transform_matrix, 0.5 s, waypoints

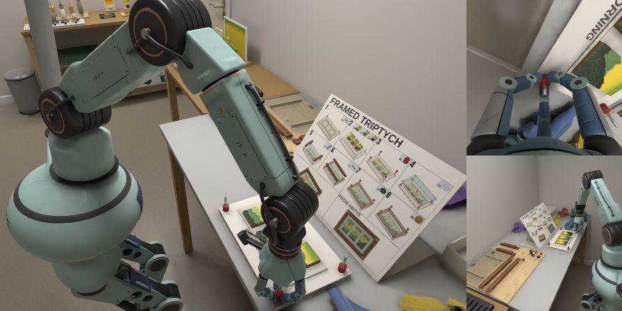R 266 -467 839, 0 0 -100, 100 0 0, 12, tips 0 -13 146, 12 7 147, -14 8 146. Base. Camera 22 -776 1478, 34 73 -59, 91 -42 -1
matrix: 0.002 1.000 -0.005 0.266 1.000 -0.002 0.001 -0.467 0.001 -0.005 -1.000 0.839; gripper: 0.012; thumb: 0.000 -0.013 0.146; index: 0.012 0.007 0.147; middle: -0.014 0.008 0.146
base: 0.000 0.000 0.000

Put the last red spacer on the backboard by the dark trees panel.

matrix: 0.002 1.000 -0.004 0.266 1.000 -0.002 0.000 -0.467 0.000 -0.004 -1.000 0.832; gripper: 0.018; thumb: 0.000 -0.016 0.146; index: 0.015 0.009 0.147; middle: -0.017 0.010 0.147
